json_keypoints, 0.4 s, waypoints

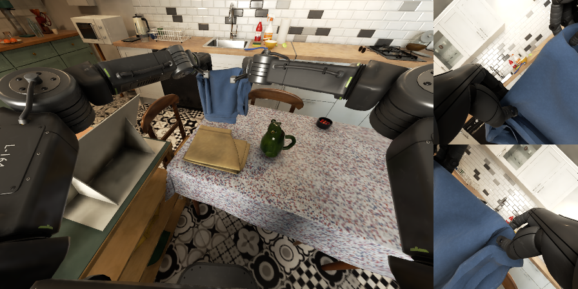R 739 -79 306, 58 -1 -81, 81 10 58, 0, tips 21 46 99, 17 62 105, 2 43 108, -11 44 102, -23 45 92. L 762 67 310, 55 -21 -81, -76 28 -58, 3, tips 12 -24 103, 18 -40 105, 3 -40 106, -11 -40 103, -23 -40 92. Base. Head 3 46. Camera 136 4 536, 69 4 -72, 5 -100 0
{"right": {"points": [668.8, -77.9, 403.8, 730.9, -80.0, 300.6, 747.1, -78.1, 312.2], "thumb": [21.2, 45.6, 99.1], "index": [16.8, 62.0, 104.8], "middle": [2.2, 43.4, 108.1], "ring": [-11.0, 44.1, 101.8], "little": [-23.4, 45.4, 91.7]}, "left": {"points": [696.2, 91.7, 407.8, 752.8, 70.1, 303.6, 770.6, 63.6, 317.2], "thumb": [12.5, -24.2, 103.4], "index": [17.7, -40.2, 104.9], "middle": [2.8, -40.0, 106.3], "ring": [-11.2, -40.0, 103.1], "little": [-22.9, -39.8, 92.0]}, "base": [0.0, 0.0, 0.000], "head": [0.052, 0.801]}

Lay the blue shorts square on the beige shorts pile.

{"right": {"points": [715.0, -75.2, 368.4, 783.7, -79.7, 269.6, 799.1, -78.1, 282.3], "thumb": [18.8, 67.6, 83.1], "index": [17.3, 49.4, 102.3], "middle": [4.7, 26.9, 98.0], "ring": [-11.0, 43.9, 101.7], "little": [-23.3, 45.8, 91.7]}, "left": {"points": [751.7, 95.9, 375.9, 814.9, 69.9, 276.7, 829.4, 64.0, 289.5], "thumb": [17.6, -61.3, 83.7], "index": [14.5, -17.2, 91.2], "middle": [4.9, -27.6, 98.2], "ring": [-10.4, -37.7, 102.5], "little": [-22.7, -40.0, 91.9]}, "base": [0.0, -0.2, 0.000]}
